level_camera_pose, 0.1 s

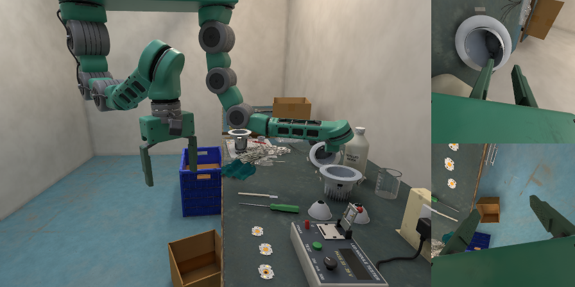R -108 236 518, 1 100 0, -80 0 -60, 104. L 507 351 1049, 26 46 85, 13 -89 44, 36. Base. Camera 480, -1 31 95, 100 3 0
R473559379501600500420500440104 L627588512526546585513411544036 B500500500

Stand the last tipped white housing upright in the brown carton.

L627588513526546585513411544036
